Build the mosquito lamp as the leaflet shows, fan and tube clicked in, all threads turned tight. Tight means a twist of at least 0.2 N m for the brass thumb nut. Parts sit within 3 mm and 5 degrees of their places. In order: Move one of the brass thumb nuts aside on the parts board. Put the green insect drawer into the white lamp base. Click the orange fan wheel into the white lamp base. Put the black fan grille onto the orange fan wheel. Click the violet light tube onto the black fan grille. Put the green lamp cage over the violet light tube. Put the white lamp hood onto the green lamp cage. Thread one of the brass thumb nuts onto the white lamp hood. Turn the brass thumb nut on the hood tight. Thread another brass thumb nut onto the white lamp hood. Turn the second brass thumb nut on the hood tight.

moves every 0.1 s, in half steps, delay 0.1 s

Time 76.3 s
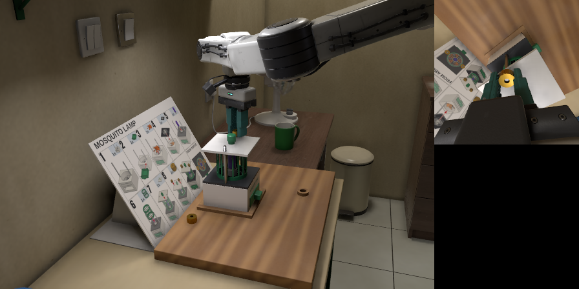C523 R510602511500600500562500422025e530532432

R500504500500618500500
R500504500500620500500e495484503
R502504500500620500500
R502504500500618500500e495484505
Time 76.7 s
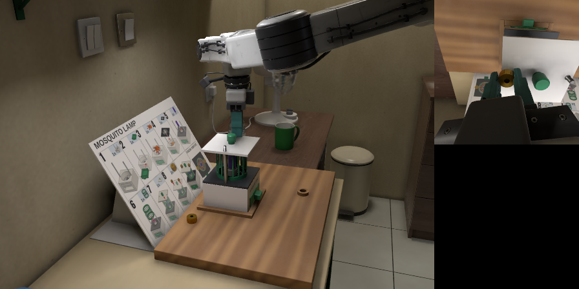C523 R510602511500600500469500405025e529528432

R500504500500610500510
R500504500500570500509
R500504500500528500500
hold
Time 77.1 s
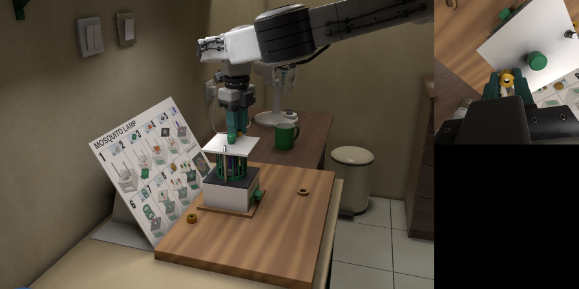C523 R510602511500600500426500433025e529526432

hold
hold
hold
hold
R500498500500452500500
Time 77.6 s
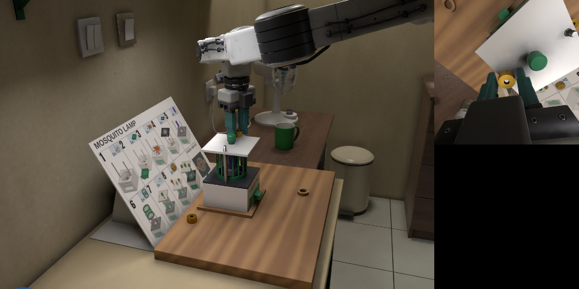C523 R510602511500600500425500433034e529527432

R500498500500404500500e502508500
R502500500500384500500
R502500500500382500500e502510500
R500500500500382500500
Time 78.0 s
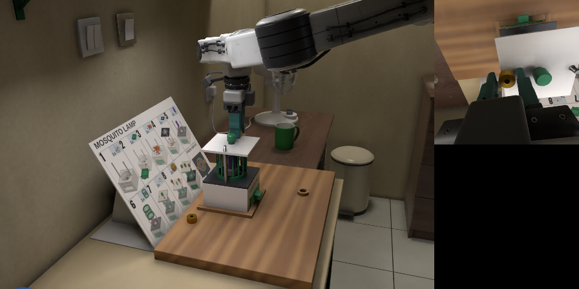C523 R510602511500600501494501400034e530529432

R498498500500384500500
R500498500500384500500e504516501
R502498500500382500500
R502500500500382500500
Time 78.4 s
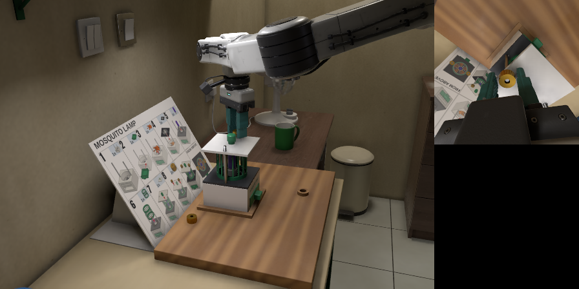C523 R509602511500600500564501423034e530532432

R500500500500384500500e506518501
R500500500500384500500
R500498500500384500500
R502500500500382498500e508522501
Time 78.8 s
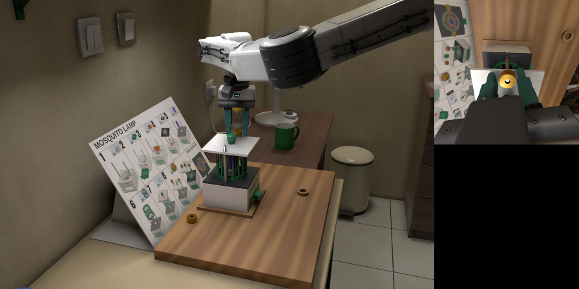C523 R509602511499600500600501499034e532536432

R500498500500382500500
R500498500498384500500
R502500500500384500500e508524503
R502500500500382500500
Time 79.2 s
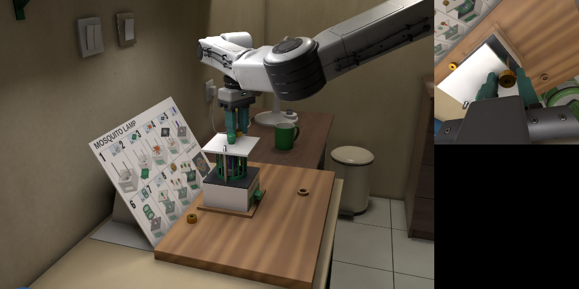C523 R510602511500600500565500576034e534541432

R500498500500382500500
R500498500500384500500e511526506
R500500500500384500500
R500500500500384500500
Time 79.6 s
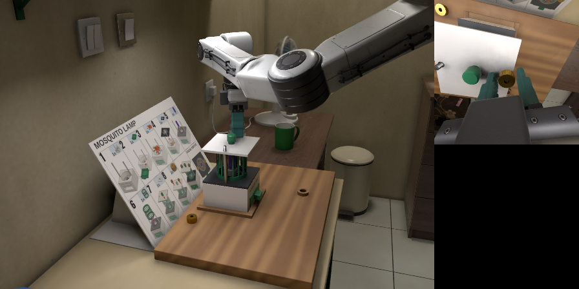C523 R509602511500600500484500599034e536547433

R502500500500392500481e513526506
R502498500500430500500
hold
R500500500500496500500
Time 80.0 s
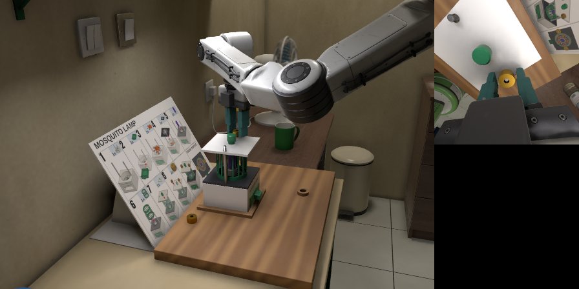C523 R510602511500600500429500570028e538552434

hold
hold
R500500500500508500500
R500500500500550500500
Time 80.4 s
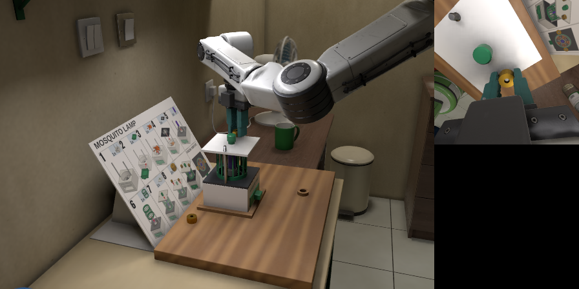C523 R510602511500600500430500572024e538552434

R500500500500596500500e487472494
R500500500500616500500
R500500500500620500500
R500500500500622500500e485468495
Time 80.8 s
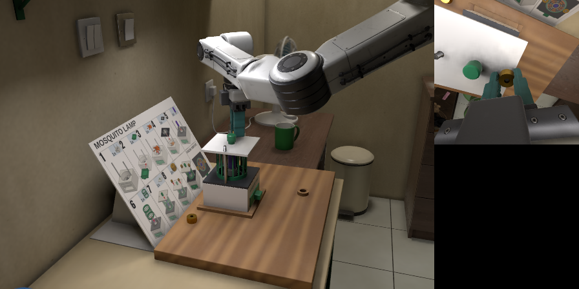C523 R510602511500600500490500599024e536548433

R500500500500622500500
R500500500500622500500
R500500500500622500500e488470498
R500500500500620500500
